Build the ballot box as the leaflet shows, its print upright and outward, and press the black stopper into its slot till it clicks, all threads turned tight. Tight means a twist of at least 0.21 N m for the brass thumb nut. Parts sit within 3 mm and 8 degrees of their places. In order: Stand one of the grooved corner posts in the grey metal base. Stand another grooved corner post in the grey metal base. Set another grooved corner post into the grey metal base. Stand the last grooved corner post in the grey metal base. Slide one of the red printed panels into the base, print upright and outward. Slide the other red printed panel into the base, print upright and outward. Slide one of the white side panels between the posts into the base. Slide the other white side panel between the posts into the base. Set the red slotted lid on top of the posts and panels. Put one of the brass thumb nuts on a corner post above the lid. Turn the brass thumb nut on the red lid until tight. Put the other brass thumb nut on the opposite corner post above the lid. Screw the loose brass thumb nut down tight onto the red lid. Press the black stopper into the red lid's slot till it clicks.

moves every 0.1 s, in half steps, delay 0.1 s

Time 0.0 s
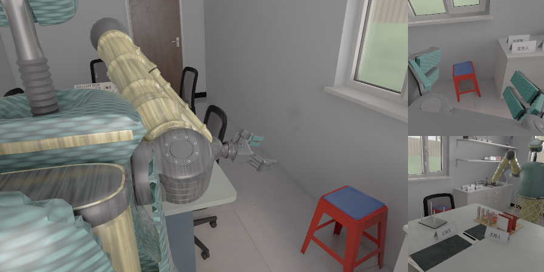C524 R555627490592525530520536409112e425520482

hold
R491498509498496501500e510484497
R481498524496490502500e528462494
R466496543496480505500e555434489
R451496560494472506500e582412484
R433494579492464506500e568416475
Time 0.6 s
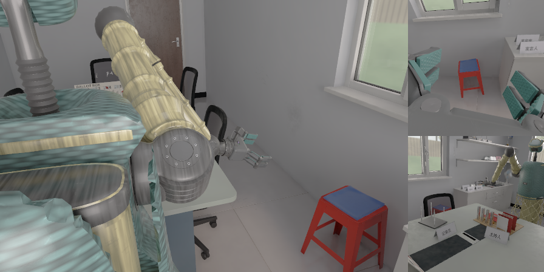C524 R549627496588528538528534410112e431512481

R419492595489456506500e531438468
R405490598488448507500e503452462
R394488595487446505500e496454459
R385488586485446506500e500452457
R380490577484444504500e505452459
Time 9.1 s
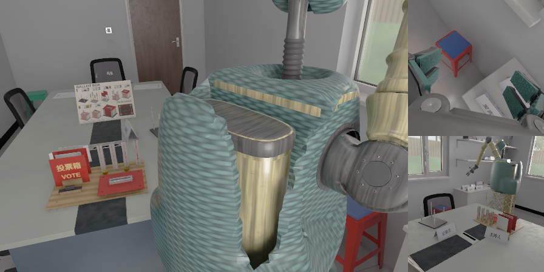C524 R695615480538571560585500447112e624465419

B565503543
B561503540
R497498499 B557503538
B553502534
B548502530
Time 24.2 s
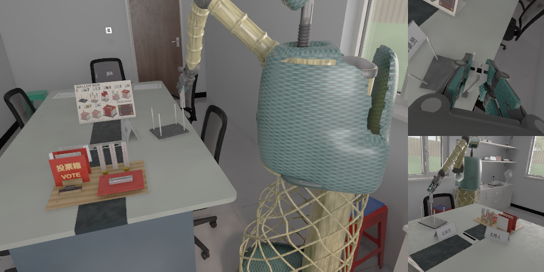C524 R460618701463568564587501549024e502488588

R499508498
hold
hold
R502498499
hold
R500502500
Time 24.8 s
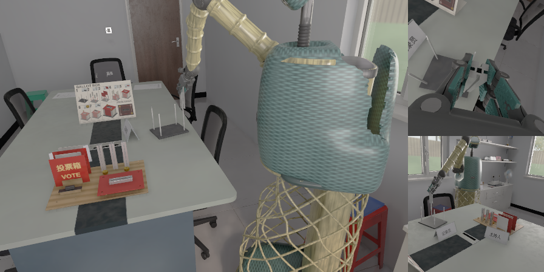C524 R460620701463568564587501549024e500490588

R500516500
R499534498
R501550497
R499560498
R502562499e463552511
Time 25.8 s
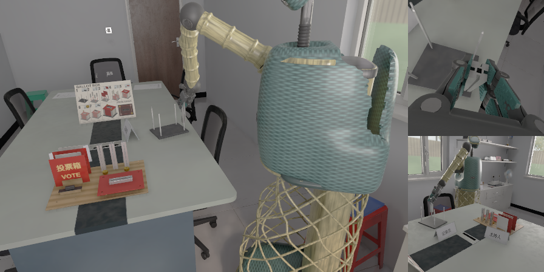C524 R459646701463568564587501549024e486510591

R501554497e474550507
R501544497501500502500e480542506
R501532497e486530503
R501522497e490522503
R501510497e496510502
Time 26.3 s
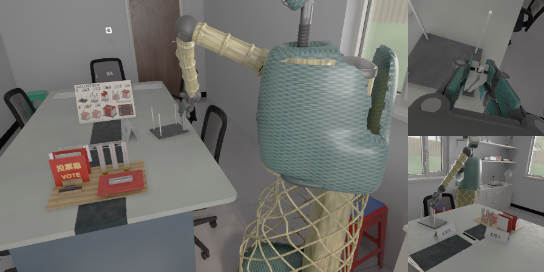C524 R459659701463567564587501549024e480522593

Re500500500
hold
hold
R500502500498500501517
hold
hold
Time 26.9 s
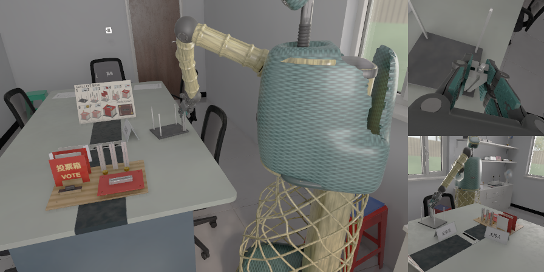C524 R459659701463567564587501549025e479523594

hold
R501498497
hold
hold
hold
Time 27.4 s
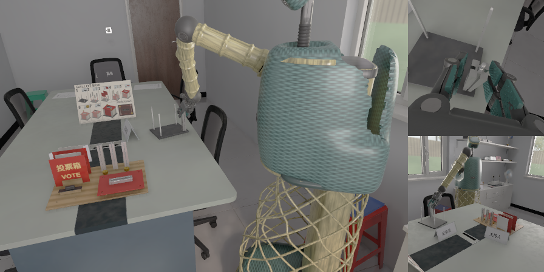C524 R459660701463567564587502549041e480523594

R507484487
R514466475
R516438466502498499500
R515424460502494499500
R515442431500486500500
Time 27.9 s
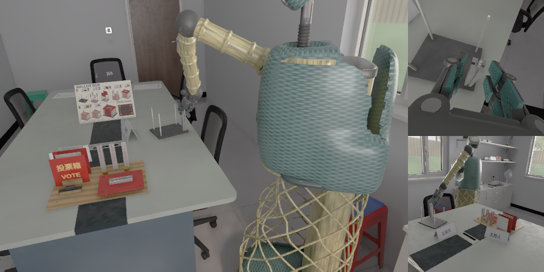C524 R462651696462567564587501550041e482517589

R516472398500476500500e522452448
R510492379500470500500e515470442
R501500375500466500500e518470457
R492504375500464500500e521470471
R482504376500464500500e519470472
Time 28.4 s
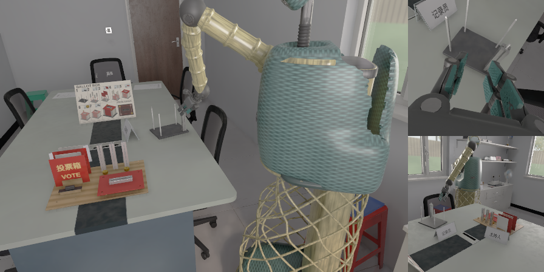C524 R464645667448567553572501570041e487505575

R468504376500462500500e523468488
R456502379500460500500e519474485
R445504384498460501500e511486474
R435504390498460501500e506494469
R424504395498460501500e512484505
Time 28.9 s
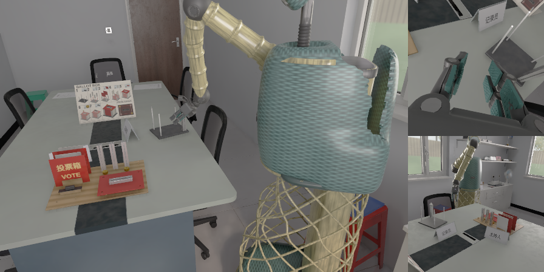C524 R451646633432566531541500591041e492499564

R417502399498460501500e513480525
R410502407498460501500e508488519
R407502414498460501500e499500512
R400502415498462501500e494504514
R398502418498462501500e491508521
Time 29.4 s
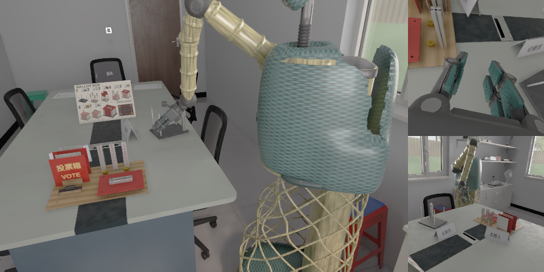C524 R430646611425566508510500599041e494497566

R399504425500464500500e489514526
R402506427500466500500e487518532
R411512434498470501500
R423518446498476501500
R443524465498484501500
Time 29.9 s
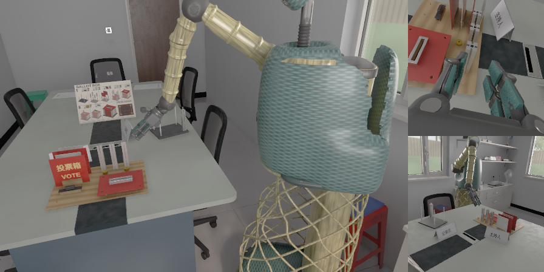C524 R404648592426566486481500598041e490501571

R462526479499492503500
R481516490499496503500
R494506497500498500500
hold
R500500500
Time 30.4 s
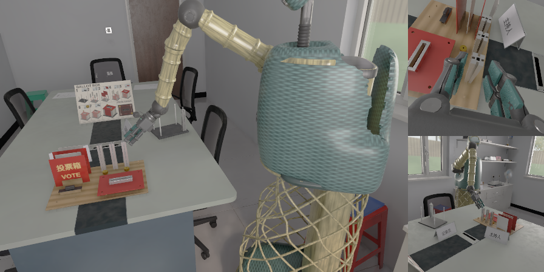C524 R397652588427566481475500597041e486507574

R499502498
R486512496
R476522493e484524504
R470530491e481532503
R468530492e481534499
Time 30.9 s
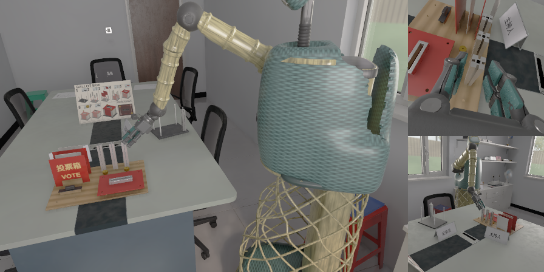C524 R393657587427566481475500597041e483511574

R473524492e485530497
R480518492e487522498
R489510497e493512499
hold
R500498500
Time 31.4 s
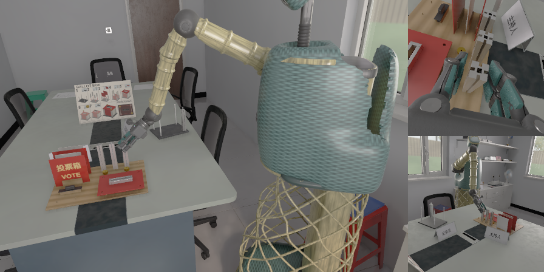C524 R388661586427566481475500597041e481516574

R502498499500500500460
hold
R500500500
hold
hold
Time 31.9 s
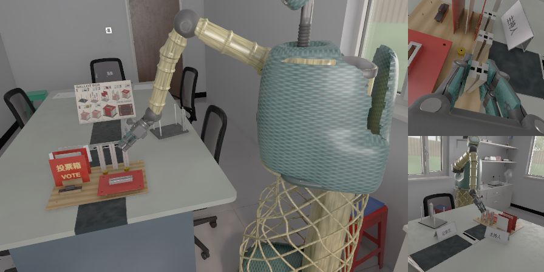C524 R388661586427566481475500597024e481516574

hold
R500480500
R500456500
R500432500e529448507
R502416499e539436513
R502400504e551424523
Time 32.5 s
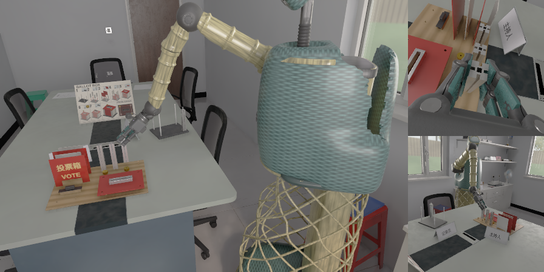C524 R388651586427566481475500597024e484510574

R504388507e559418534
R509384520500498500500e566418556
R513388536500496500500e571424578
R520400559500494500500e575438607
R526416579498492501500e577452631
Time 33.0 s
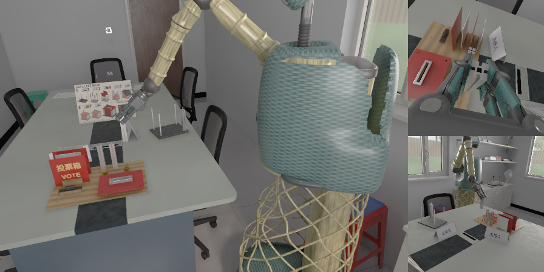C524 R391622591428566480474500597024e500489585

R534438598498492501500e574472644
R538458609500492500500e567488639
R539478615500490500500e556500613
R540490617500490500500e539506581
R540498617500490500500
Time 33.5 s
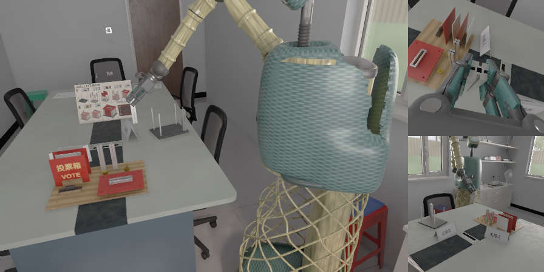C524 R401610619429566474466500594024e519482618

R540498617500490500500
R540500617500492500500
R540500617502492499500
R541500616502492499500
R541498616500490500500e517520550
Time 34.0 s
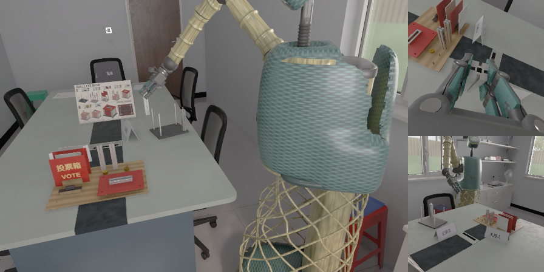C524 R412610651432566468458501591024e525484630

R539498615500490500500e517524554
R538502609500492500500e512526548
R529512584500494500500e505528540
R518522556
R509526525503498501500
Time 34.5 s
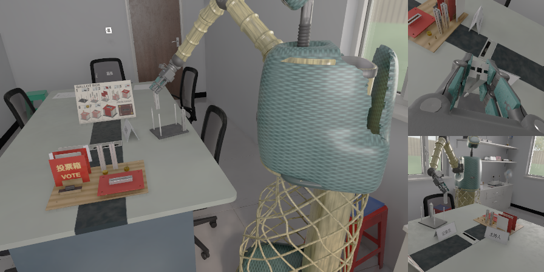C524 R422612678435566463451501587024e528491643

R503526505
R499516498
hold
hold
hold
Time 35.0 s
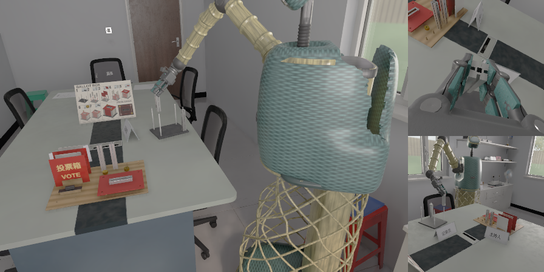C524 R423617680435566463451500587024e527495647

hold
R501498497
hold
R500496496
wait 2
R502498499
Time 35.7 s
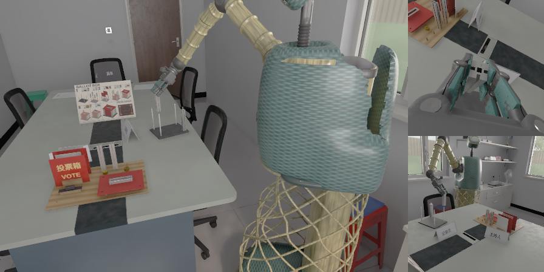C524 R422616679435566463451500587024e527494646

R502500499
R502506499498502501500
R502514499
R502518499
R502518499501500502500
R501514497
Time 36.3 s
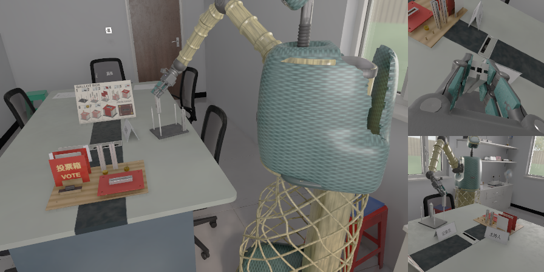C524 R423619680434566463451501587024e527496648

R501510497
R501508497
R501508497
R502506499
hold
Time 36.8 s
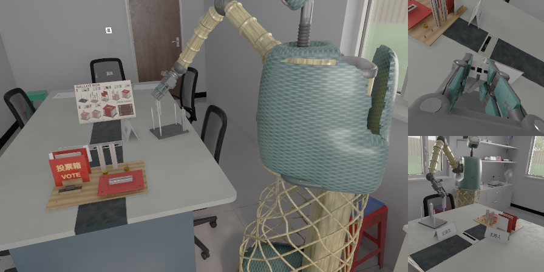C524 R423623679434565463451500587024e527498650

hold
R499496498
R499500498
R501514497
R501530497
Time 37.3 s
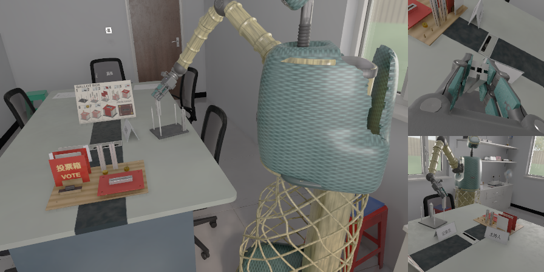C524 R423624679434565463451500587024e527498650

R502546499
R500556500
R500560500
R502560499e489542526
R502558499e491542525
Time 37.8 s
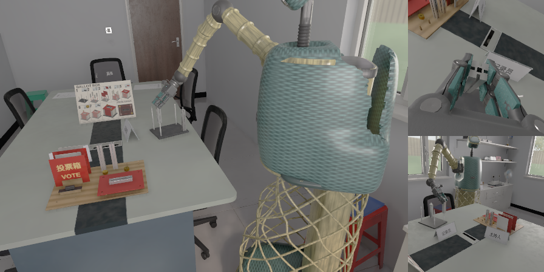C524 R423638680434565463451500587024e524506654

R501558497e487544523
R501560497499500498500e485544519
R501558497
R501548497
R501538497
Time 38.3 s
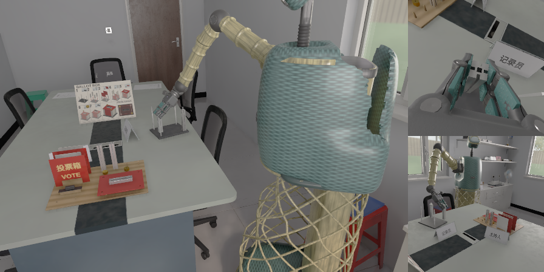C524 R423654680434566463451500587024e520518660

R501528497
R501520497
hold
hold
hold
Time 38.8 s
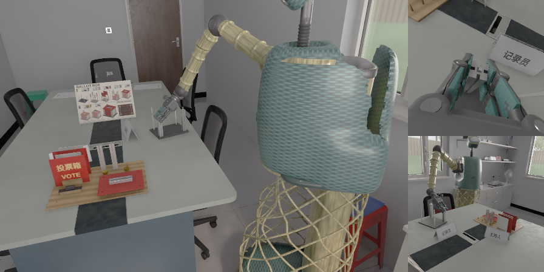C524 R423660680434566463451500587024e519524663

R501500497500500500517
hold
hold
hold
hold
hold
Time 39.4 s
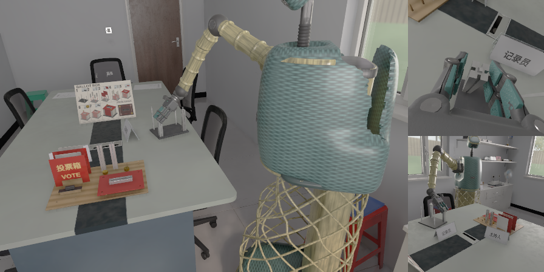C524 R423660679434566463451500587041e518524662

hold
R513484507
R524466512
R521438509
R502418499
R463420477500502500500
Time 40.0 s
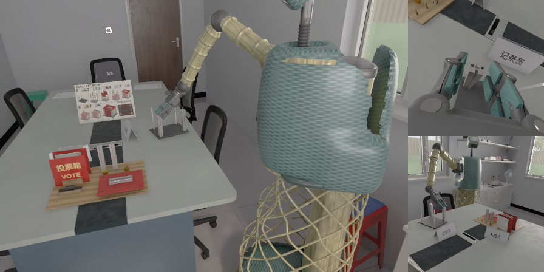C524 R426651682434565463451500587041e522518662

R426434455500506500500e475464450
R406448439502506499500e461476444
R406458430500506500500
R413466417500508500500
R422472408500510500500
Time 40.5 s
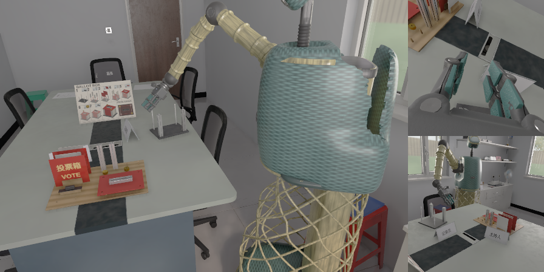C524 R406636668433566466456500590041e515509649

R432482398500510500500
R442492391500508500500e475490457
R454502384500508500500
R465508383501508502500
R476516379501508502500
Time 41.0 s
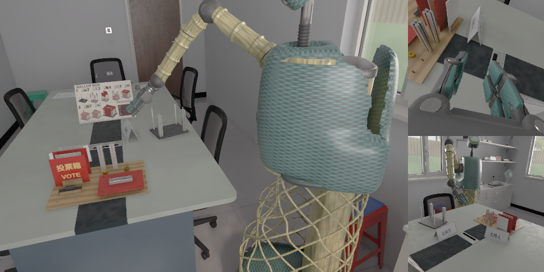C524 R389633639430566472463501593041e507505635

R487520378498508501500
R495526380498508501500e465496435
R500532385500508500500e448488385
R501534382500508500500
R502534384500508500500
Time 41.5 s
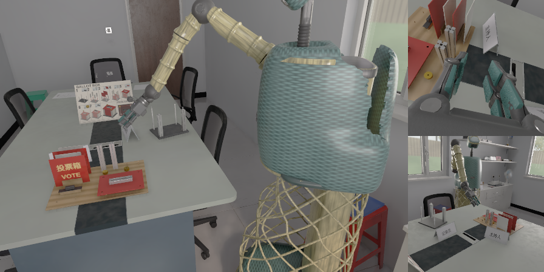C524 R386641604428565478471500596041e495504612

R498538399500508500500e454510363
R492542416500506500500
R485540442e466530411
R484534466500502500500e471530425
R492520484e485518454
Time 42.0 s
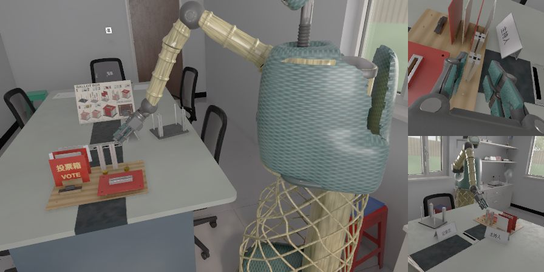C524 R384651586427565481475501597041e486508587

hold
hold
hold
R499500498
hold
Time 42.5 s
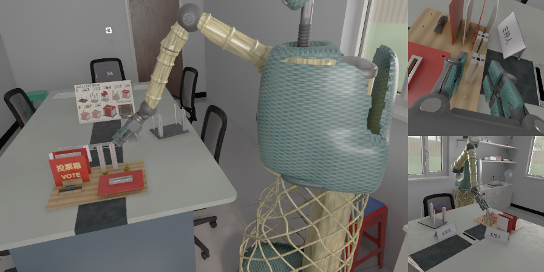C524 R383652584427565481476500597041e484511581

R495506498
R482516496
R471526493
R468530490
R470528491
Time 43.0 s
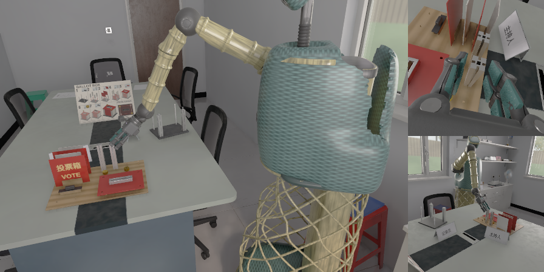C524 R377657583427566481475501597041e481517580

R476522493
R484516495
R492506498
hold
R500498500500500500460
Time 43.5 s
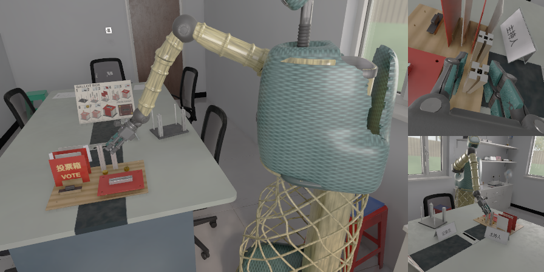C524 R374661582427565481475500597041e479521580

hold
hold
R502500499
hold
hold
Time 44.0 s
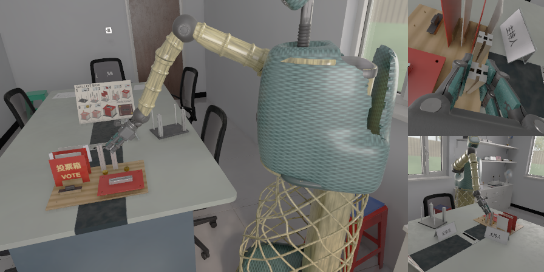C524 R374661582427565481475500597023e479521580

R500480500
R500460500e516468514
R500434500e526452523
R503420501e533442523
R502402504e542432528
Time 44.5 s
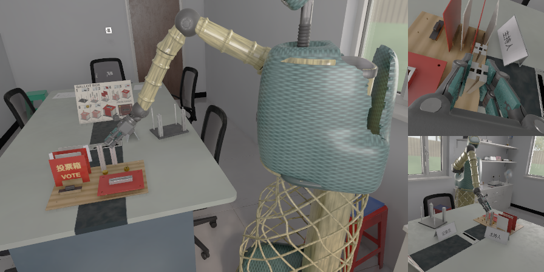C524 R374651582427565481476501597023e482516582

R503392505500500500500e550426535
R508388516500504500500e557424540
R513388529500508500500e560426541
R522400550500512500500e562430535
R529412568500516500500
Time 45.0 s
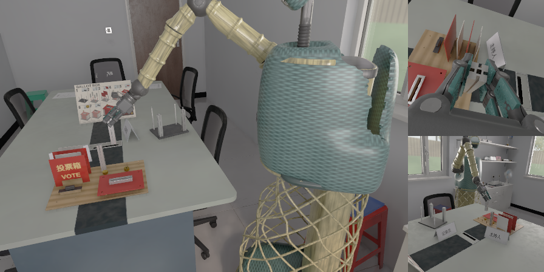C524 R377620589426566486481500598023e499492591

R540436588500522500500
R544454599500524500500
R547476606500528500500e528468485
R549488610500530500500e516478480
R549496614500530500500e510486476
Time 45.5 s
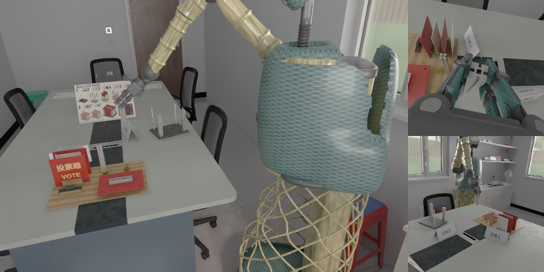C524 R388610612424566500501501600023e508483592

R551498613502530499500e506492481
R551500613502530499500
R551500613502530499500
R551500613500530500500
R551500613501530502500e496504500
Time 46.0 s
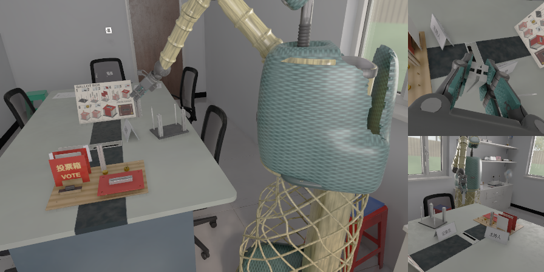C524 R403610645428566522530502595023e510480589

R551498613503530501500
R551498613502530499500
R550498611502528499500
R551500613500528500500
R551500613500530500500e492514523
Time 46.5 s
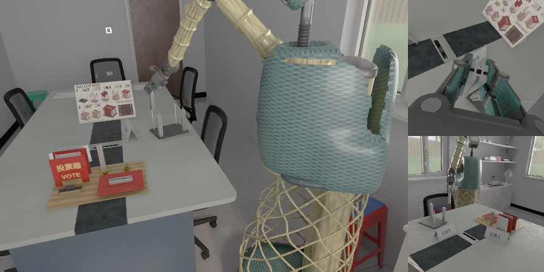C524 R416609672435566538551501586023e509481592

R551500613502530499500e489516522
R550498611503530501500e486518521
R552498611501530502500e486520525
R552498611500530500500e486522528
R550498611502530499500e486524530
